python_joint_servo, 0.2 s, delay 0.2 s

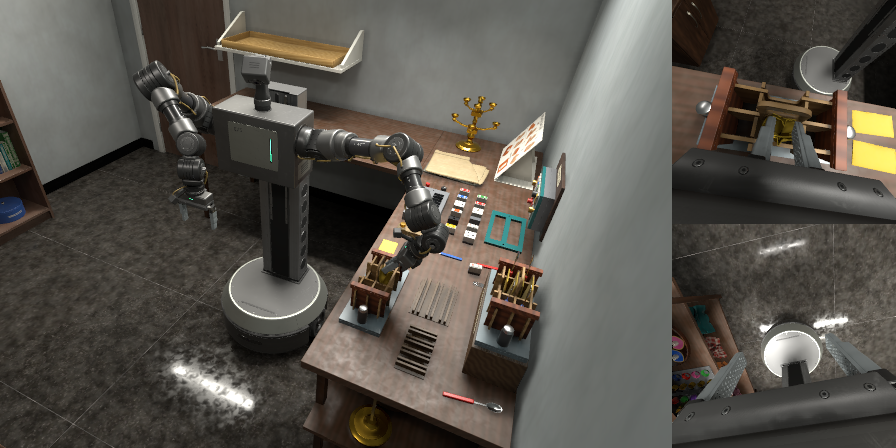R joints 133 -4 -134 110 -34 27 -159, 455 -35 163, 0 0 -100, 0 -100 0, 110. L joints -41 119 -7 66 -50 76 -6, 377 637 145, -2 -60 -80, -100 7 -3, 24. Torso joints 654. Base. Camera 1433 819 1063, -77 -27 -58, -37 93 6
right.servo_j([2.316, -0.075, -2.332, 1.915, -0.591, 0.469, -2.781])
right.gripper.move(0.110)
left.servo_j([-0.711, 2.071, -0.128, 1.158, -0.871, 1.318, -0.098])
left.gripper.move(0.024)
torso.move(0.654)
base.move(0.000, 0.000, 0.000)

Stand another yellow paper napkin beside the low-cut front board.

right.servo_j([2.316, -0.075, -2.332, 1.916, -0.591, 0.469, -2.781])
left.servo_j([-0.671, 2.170, -0.269, 1.076, -0.862, 1.495, -0.146])
